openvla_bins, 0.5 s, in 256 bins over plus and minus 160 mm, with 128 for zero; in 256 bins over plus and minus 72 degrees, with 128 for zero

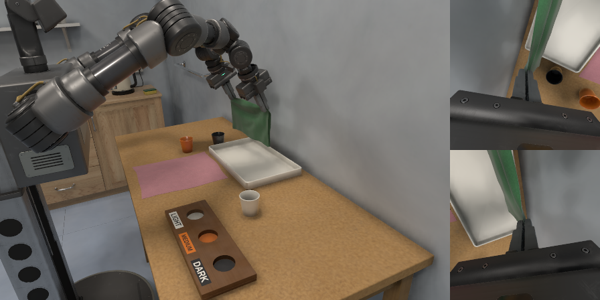R 137 -148 1071, 43 72 54, 76 -61 20, 2. L 28 -220 1254, 44 72 54, -76 62 -21, 2. Base. Camera 526, -6 -92 -40

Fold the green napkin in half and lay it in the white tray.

127 128 129 128 128 128 12 127 127 129 128 128 128 10 128 128 118
